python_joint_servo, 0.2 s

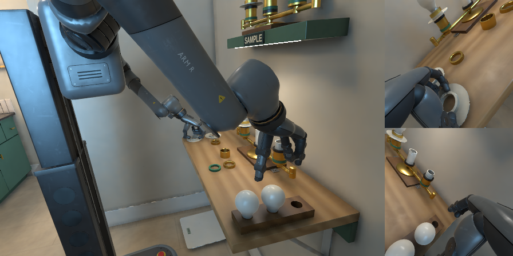R joints 50 117 -102 124 7 -2 81, 416 -417 168, -1 0 -100, 97 24 0, 96, tips 17 -13 122, 29 107 123, 6 107 125, -13 40 67. L joints 10 70 -66 113 -2 -29 69, 423 228 2, -1 -1 -100, -93 36 0, 24, tips 17 -18 107, 26 -73 109, 6 -44 72, -13 -40 64. Torso joints 777. Base. Camera 124 -769 421, 26 91 -33, 95 -31 -9
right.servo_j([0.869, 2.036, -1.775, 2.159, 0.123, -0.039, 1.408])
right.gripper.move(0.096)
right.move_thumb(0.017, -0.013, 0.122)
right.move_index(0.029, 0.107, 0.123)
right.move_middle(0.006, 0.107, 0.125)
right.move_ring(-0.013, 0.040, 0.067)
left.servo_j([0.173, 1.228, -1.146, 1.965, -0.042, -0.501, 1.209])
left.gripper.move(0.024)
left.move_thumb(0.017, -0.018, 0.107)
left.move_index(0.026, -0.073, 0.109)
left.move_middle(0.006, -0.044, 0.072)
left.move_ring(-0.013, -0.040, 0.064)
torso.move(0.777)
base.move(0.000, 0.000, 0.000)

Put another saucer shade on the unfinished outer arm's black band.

right.servo_j([0.881, 2.037, -1.788, 2.159, 0.117, -0.037, 1.412])
right.move_thumb(0.017, -0.012, 0.122)
right.move_middle(0.006, 0.106, 0.125)
right.move_ring(-0.013, 0.040, 0.066)
left.servo_j([0.179, 1.260, -1.143, 2.008, -0.022, -0.516, 1.207])
left.gripper.move(0.008)
left.move_thumb(0.018, -0.023, 0.106)
left.move_index(0.025, -0.066, 0.107)
left.move_middle(0.006, -0.044, 0.069)
left.move_ring(-0.013, -0.040, 0.061)
